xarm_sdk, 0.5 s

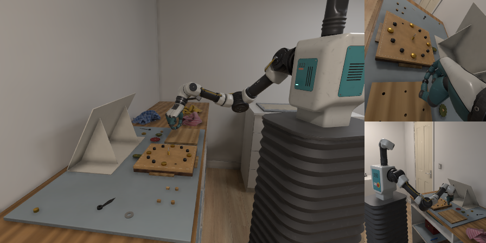R 476 -388 92, 0 0 -100, 75 66 0, 4, tips 18 33 106, 18 58 108, 7 45 63, -10 43 56, -22 42 51. Base. Camera 635 620 434, -18 -94 -28, -98 19 0
arm.set_servo_cartesian([476.3, -388.0, 92.4, 180.0, 0.2, 131.1])
arm.set_gripper_position(31)
arm.move_thumb(17.7, 33.0, 106.4)
arm.move_index(18.2, 58.4, 108.2)
arm.move_middle(6.6, 44.6, 62.6)
arm.move_ring(-10.0, 42.9, 55.6)
arm.move_little(-22.1, 41.6, 50.6)
base.move(0.0, 0.0, 0.0)

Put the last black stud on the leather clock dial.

arm.set_servo_cartesian([501.7, -240.9, 92.5, 179.9, 0.0, 143.1])
arm.set_gripper_position(0)
arm.move_thumb(17.8, 37.8, 103.9)
arm.move_index(19.3, 51.7, 105.4)
arm.move_middle(6.6, 44.1, 62.8)
arm.move_ring(-10.4, 42.3, 55.8)
arm.move_little(-21.8, 41.5, 50.5)
